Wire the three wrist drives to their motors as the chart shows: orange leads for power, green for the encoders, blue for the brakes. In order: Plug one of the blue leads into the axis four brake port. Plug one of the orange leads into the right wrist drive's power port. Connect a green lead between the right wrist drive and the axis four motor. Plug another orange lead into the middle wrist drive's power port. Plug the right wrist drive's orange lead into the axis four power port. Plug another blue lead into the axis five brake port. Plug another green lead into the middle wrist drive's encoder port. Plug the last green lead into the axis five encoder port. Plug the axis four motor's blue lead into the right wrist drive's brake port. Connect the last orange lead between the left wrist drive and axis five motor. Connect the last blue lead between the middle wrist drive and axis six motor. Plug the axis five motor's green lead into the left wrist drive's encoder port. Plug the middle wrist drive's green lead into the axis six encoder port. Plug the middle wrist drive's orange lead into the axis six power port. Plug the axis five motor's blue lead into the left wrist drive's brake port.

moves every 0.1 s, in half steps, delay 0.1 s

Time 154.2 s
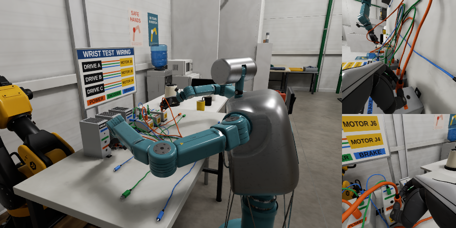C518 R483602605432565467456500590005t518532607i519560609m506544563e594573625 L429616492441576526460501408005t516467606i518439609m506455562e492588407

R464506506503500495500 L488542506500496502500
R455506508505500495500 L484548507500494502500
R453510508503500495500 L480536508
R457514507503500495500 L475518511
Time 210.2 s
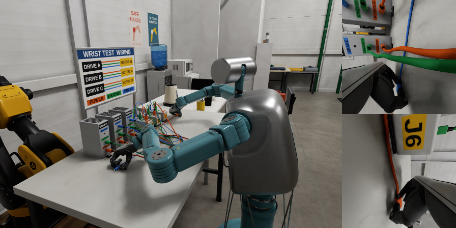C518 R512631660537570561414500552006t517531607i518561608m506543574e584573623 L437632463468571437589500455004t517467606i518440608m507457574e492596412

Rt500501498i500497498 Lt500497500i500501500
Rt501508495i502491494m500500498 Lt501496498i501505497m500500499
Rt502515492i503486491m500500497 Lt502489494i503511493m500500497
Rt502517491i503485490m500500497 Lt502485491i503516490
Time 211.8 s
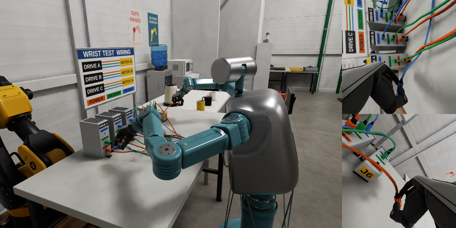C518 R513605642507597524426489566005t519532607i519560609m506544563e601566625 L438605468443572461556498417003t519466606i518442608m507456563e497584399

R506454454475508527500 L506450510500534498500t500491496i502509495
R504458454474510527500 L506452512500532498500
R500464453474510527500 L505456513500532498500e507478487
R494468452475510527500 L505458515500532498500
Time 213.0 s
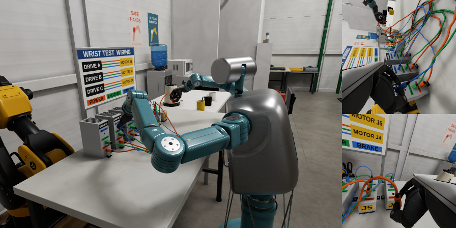C518 R501594617451584477448493585005t519532607i519560609m506544563e607569626 L439588484435575508487499401003t518466607i519442608m507455562e496579400

R469526530475510527500 L471514528500534498500
R473534547475508527500 L461520528500534498500
R481534555478508524500 L457522527500528500500t501489493i502511493
R494532556486506517500 L460522524500520500500t501487492i502513492
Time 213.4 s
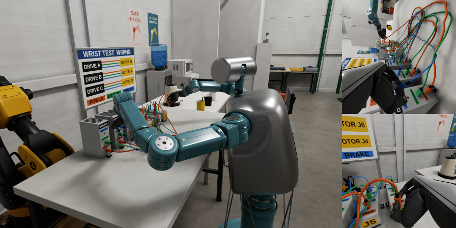C518 R494599625435569468455499589005t518532607i519560609m506544563e609574626 L432591490439576523464500407003t518466607i519442608m507455562e491581408

R499522541493504511500 L470516516500510500500t501485492i502514491
R501510521 L486508509500504500500t502486492
Lt501490495i500510494
Lt501491495i501509495
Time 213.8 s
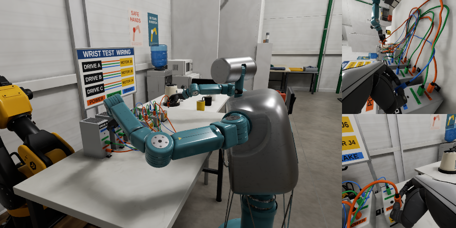C518 R494602630431565467456499590005t518532607i519560609m506544563e611575626 L428594493441576526460500409003t518466607i518442608m507455562e489582412

hold
hold
R487502501
R475504503500500498500
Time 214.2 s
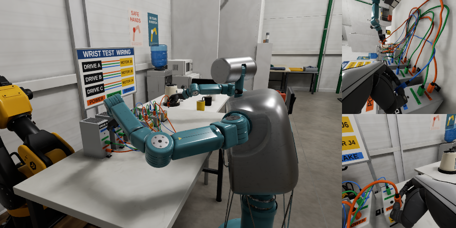C518 R493602630431565467456499590005t518532607i519560609m506544563e610575626 L428594493441576526460500409003t518466607i518442608m507455562e489582412

R464506504503500497500
R457508507505500497500e457492499
R453510508504500499500
R456512506504500499500
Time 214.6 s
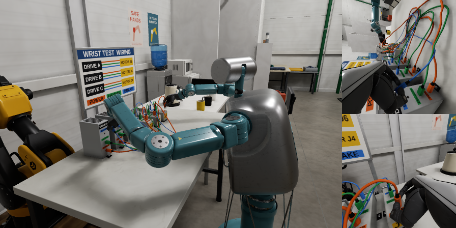C518 R485604632433567468456498590005t518532607i519560609m506544563e601574626 L428594493441576526460500408003t518466607i518442608m507455562e489582412

R472520504
R487522503
R497520503
R498514500
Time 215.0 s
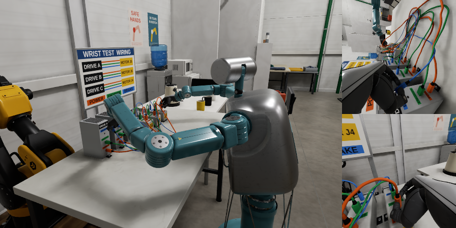C518 R481608632433568469456497590005t518532607i519560609m506544563e597576626 L428594493441576526460500408003t518466607i518442608m507455562e489582412

R500510498
R500510498
hold
hold
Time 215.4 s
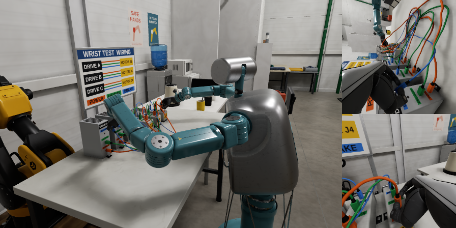C518 R481609632433567469456497590005t519532607i519560609m506544563e597576626 L428594493441576526460500408003t518466607i518442608m507455562e489582412

R500506500 L498500500
hold
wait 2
R500516498t502525483i505476481m500501500
R500524498502500498500t503527481i506474479
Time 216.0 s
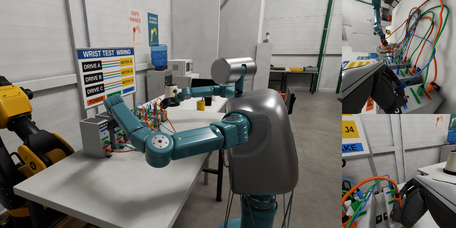C518 R481609632433567469456497590005t519532607i519560609m506544563e597577626 L428594493441576526460500408003t518466607i518442608m507455562e489582412

R500530498504500499500t503529480i506473478m500501499
R501532496
R501536496503500497500
R501540496i506473479
